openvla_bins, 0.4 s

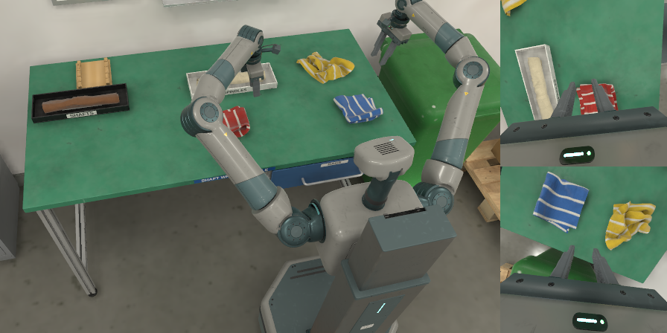R 507 -430 1823, -18 56 81, -50 -76 42, 43. L 18 -288 1707, 7 47 88, 25 84 -48, 38. Base. Camera 2195, 5 -60 -80

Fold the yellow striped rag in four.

142 127 128 115 157 178 87 162 109 151 135 134 121 77 128 128 128
